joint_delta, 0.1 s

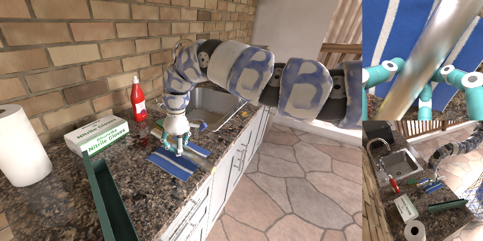R joints 14 13 -25 14 -38 -34 -89, 761 34 942, 0 1 -100, -20 98 1, 28, tips 0 -34 147, 11 11 143, -11 11 143. Torso joints 797. Camera 352 292 1345, 72 -49 -50, -57 -82 -1

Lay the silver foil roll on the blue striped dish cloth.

R502499505495505508503485t500509497i500495499m500496499
